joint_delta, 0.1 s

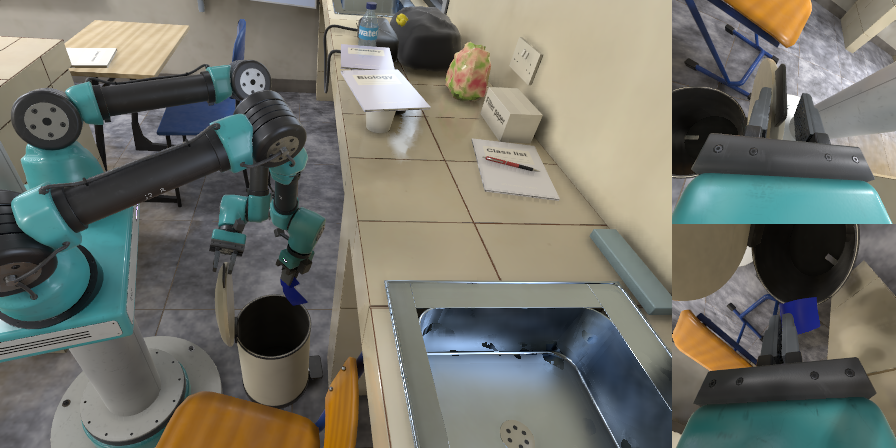R joints -17 79 99 -32 32 111, 517 -15 572, -31 -7 -95, 81 50 -31, 2. L joints 10 79 109 61 45 -164, 342 36 609, -32 -87 -38, -94 23 26, 31. Camera 349 -795 1491, 27 70 -66, 95 -30 7

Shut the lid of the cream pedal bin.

R517562444524495509501 L503501512500491484500
